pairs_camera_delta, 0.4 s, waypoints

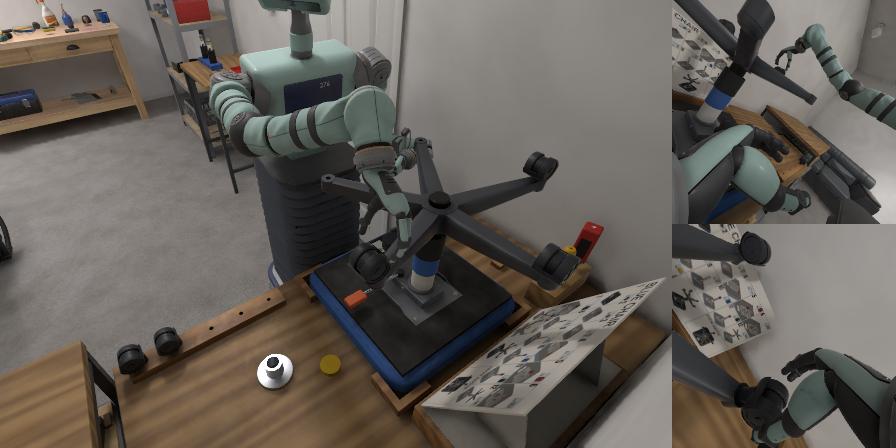R 69 29 569, -27 86 44, 57 51 -64, 68, tips 13 -1 104, 18 79 105, 4 79 105. L 111 -167 1095, -99 13 2, -7 -63 77, 50, tips 12 -8 105, 18 -71 105, 3 -70 105. Base. Camera 839, -3 -77 -64

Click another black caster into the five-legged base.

R: position x=-1 y=-25 z=-19 grip=-1 thumb thumb_x=+0 thumb_y=-1 thumb_z=+0 index index_x=+0 index_y=+0 index_z=+0 middle middle_x=+0 middle_y=+0 middle_z=+0 | L: position x=+0 y=+0 z=+0 rotation rx=-0.3 ry=-0.3 rz=-0.1 grip=+1 thumb thumb_x=+0 thumb_y=+0 thumb_z=+0 index index_x=+0 index_y=+0 index_z=+0 middle middle_x=+0 middle_y=+0 middle_z=-1 | base forward=+0 left=+0 turn_left=-0.1
